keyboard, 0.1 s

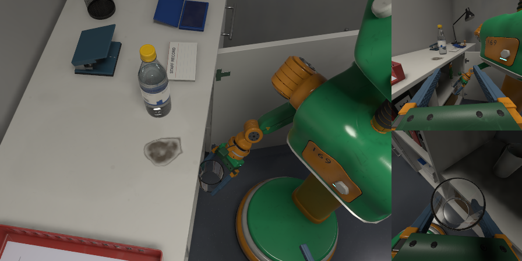R 20 1034 362, -57 72 -40, -55 2 83, 75. L 147 662 82, -32 7 95, 95 -6 32, 80. Camera 1113, -1 89 47, 100 1 0

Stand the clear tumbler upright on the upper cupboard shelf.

R> a18 f5 w10 e2 x6
